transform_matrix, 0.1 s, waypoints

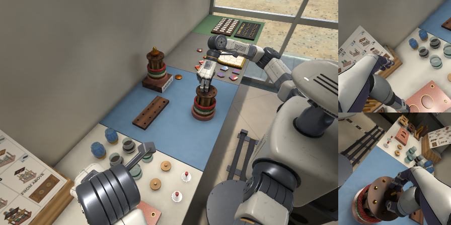R 463 -187 193, -2 1 -100, -10 100 1, 29, tips 15 24 124, 24 68 126, 5 67 125, -10 42 56, -22 41 51. L 412 471 329, 0 0 -100, -100 0 0, 96, tips 15 12 123, 21 -106 124, 4 -106 125, -13 -107 122, -28 -104 102. Base. Camera 181 495 792, 42 -53 -74, -80 -60 -3
right matrix: -0.995 -0.095 -0.023 0.463 -0.096 0.995 0.009 -0.187 0.022 0.011 -1.000 0.193; gripper: 0.029; thumb: 0.015 0.024 0.124; index: 0.024 0.068 0.126; middle: 0.005 0.067 0.125; ring: -0.010 0.042 0.056; little: -0.022 0.041 0.051
left matrix: 0.000 -1.000 0.000 0.412 -1.000 0.000 0.000 0.471 0.000 0.000 -1.000 0.329; gripper: 0.096; thumb: 0.015 0.012 0.123; index: 0.021 -0.106 0.124; middle: 0.004 -0.106 0.125; ring: -0.013 -0.107 0.122; little: -0.028 -0.104 0.102
base: 0.000 0.000 0.000

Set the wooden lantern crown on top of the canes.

right matrix: -0.995 -0.101 -0.025 0.469 -0.102 0.995 0.005 -0.191 0.024 0.007 -1.000 0.211; gripper: 0.055; thumb: 0.015 0.007 0.124; index: 0.023 0.086 0.125; middle: 0.005 0.085 0.125; ring: -0.010 0.041 0.060; little: -0.022 0.040 0.054
left matrix: -0.001 -1.000 0.000 0.411 -1.000 0.001 0.000 0.471 0.000 0.000 -1.000 0.329
